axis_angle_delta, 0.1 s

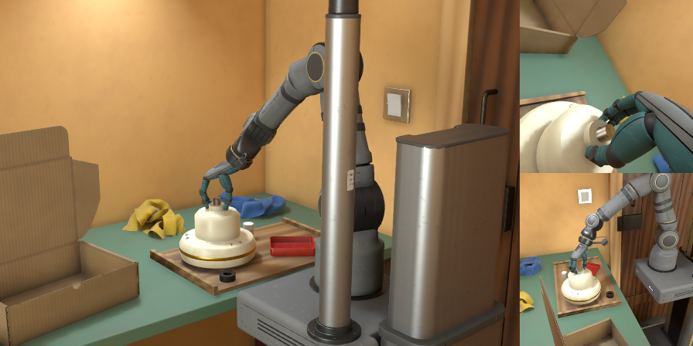R 484 7 144, 0 0 -100, 90 43 0, 32, tips 13 17 104, 20 61 105, 5 61 105. Base. Camera -790 904 617, 75 -61 -25, -63 -78 0

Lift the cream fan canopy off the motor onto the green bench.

position: 0.0 -0.1 0.5; gripper: 1.7; thumb: 0.3 3.3 -1.2; index: -0.2 -1.6 -0.4; middle: -0.1 -1.6 -0.6
base: 0.0 0.0 0.0
